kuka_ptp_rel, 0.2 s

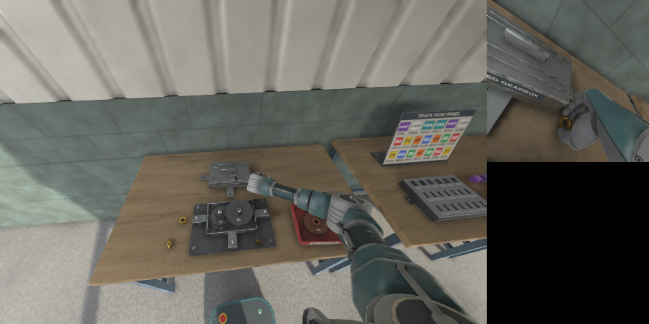R joints 47 31 -78 75 15 -60 83, 614 -144 836, 3 -2 -100, 95 -32 3, 24, tips 15 25 124, 21 65 125, 4 65 125, -12 59 122, -28 61 109. Torso joints 847. Base. Head -8 47. Camera 133 -15 1569, 67 -9 -73, -14 -99 0

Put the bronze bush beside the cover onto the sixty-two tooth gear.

PTP_REL {A1 1.47, A2 0.98, A3 -1.38, A4 2.04, A5 1.12, A6 -1.20, A7 0.74}
GRIP(8.8)
SET_index({index_x -0.7, index_y -3.4, index_z -1.4})
SET_middle({middle_x 1.0, middle_y -1.9, middle_z -1.1})
